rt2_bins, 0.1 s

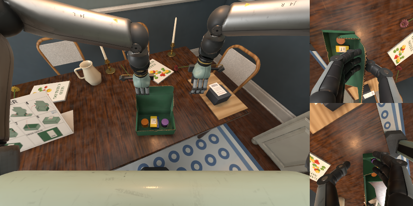R 552 -207 1044, 1 0 -100, -100 -1 -1, 55, tips 0 -37 145, 23 36 147, 0 36 146, -23 36 147. L 541 61 1025, 20 2 -98, 98 2 20, 0, tips 0 9 145, 23 -8 146, 0 -7 146, -23 -7 146. Base. Head 0 55. Camera 128 -1 1498, 57 0 -82, 0 -100 0

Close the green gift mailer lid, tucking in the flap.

0 128 128 128 128 128 128 142 128 128 128 128 128 128 128 128 128 128 128 128 124 128 128 128 115 128 255 128 128 128 128 128 128 128 128 128 128 128 128 128 128 128 128 128
